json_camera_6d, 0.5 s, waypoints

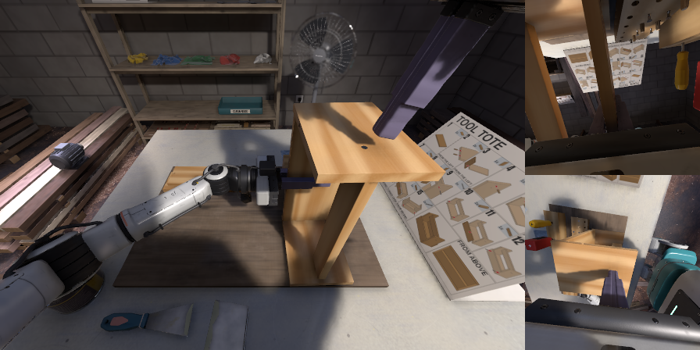R 156 -60 248, -21 72 67, 0 68 -73, 0. L 150 8 486, 100 -1 3, -3 -68 74, 15. Base. Head 0 43. Camera 528, 0 -73 -68
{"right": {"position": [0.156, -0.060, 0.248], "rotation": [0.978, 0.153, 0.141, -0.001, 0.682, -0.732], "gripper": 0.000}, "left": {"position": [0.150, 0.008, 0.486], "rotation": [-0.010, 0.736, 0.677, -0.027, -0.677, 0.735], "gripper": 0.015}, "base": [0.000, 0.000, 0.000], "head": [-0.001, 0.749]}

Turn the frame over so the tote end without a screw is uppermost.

{"right": {"position": [0.269, -0.080, 0.237], "rotation": [0.979, 0.140, 0.147, 0.011, 0.686, -0.727], "gripper": 0.000}, "left": {"position": [0.146, 0.005, 0.485], "rotation": [-0.011, 0.765, 0.644, -0.028, -0.644, 0.765], "gripper": 0.000}, "base": [0.000, 0.000, 0.000], "head": [0.002, 0.749]}
